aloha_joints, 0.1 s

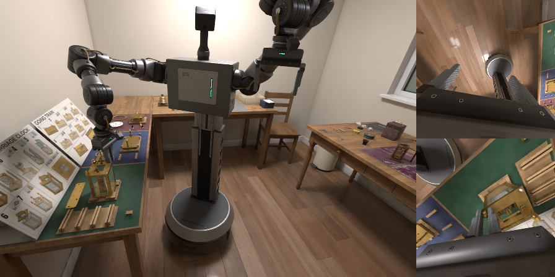R joints 106 31 -123 102 -62 9 -120, 526 -259 151, 0 1 -100, 99 16 0, 13. L joints -16 146 35 103 -80 53 134, 426 375 513, 0 0 -100, 0 -100 0, 110. Torso joints 776. Base. Camera 1092 356 647, -85 -25 -46, -31 95 5
[-0.275, 2.555, 0.611, 1.800, -1.400, 0.927, 2.345, 1.00, 1.848, 0.545, -2.154, 1.783, -1.087, 0.149, -2.096, 0.12, 0.776, 0.000, 0.000, 0.000]

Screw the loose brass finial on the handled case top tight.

[-0.272, 2.556, 0.611, 1.801, -1.402, 0.928, 2.344, 1.00, 1.820, 0.560, -2.099, 1.778, -1.138, 0.139, -1.542, 0.00, 0.775, 0.000, 0.000, 0.000]
